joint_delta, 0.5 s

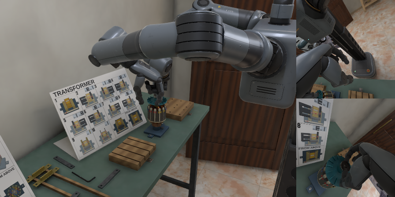R joints 101 26 -104 86 -96 93 -37, 495 -19 183, -1 -1 -100, 40 -92 1, 13, tips 17 25 108, 26 66 110, 6 45 63, -13 42 57. L joints 104 95 -115 104 -46 96 47, 382 293 321, 1 -1 -100, 88 48 1, 20, tips 17 -21 124, 26 -72 125, 6 -44 75, -13 -40 67. Torso joints 727. Base. Camera 16 1016 704, 41 -81 -42, -89 -46 0

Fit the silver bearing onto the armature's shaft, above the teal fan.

R496497498497497497501487t501504498i499492496m500500500r500501499 L500500500500500500499499t500500500i500500500m500500499r500500500 B500500500
